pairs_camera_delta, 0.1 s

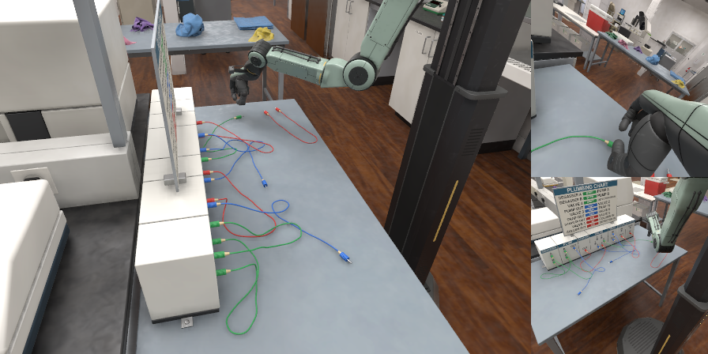R -112 -294 1432, -13 81 57, -40 -56 72, 9, tips 22 36 129, 24 76 131, 8 52 90, -13 49 79. Base. Camera 680, 0 -81 -58

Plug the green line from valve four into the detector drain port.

position x=+27 y=-6 z=+40 rotation rx=+1.5 ry=-0.1 rz=-6.7 grip=-1 thumb thumb_x=+0 thumb_y=+0 thumb_z=+0 index index_x=+0 index_y=+0 index_z=+0 middle middle_x=+0 middle_y=+0 middle_z=+0 ring ring_x=+0 ring_y=-1 ring_z=+1 | base forward=+0 left=+0 turn_left=+0.0
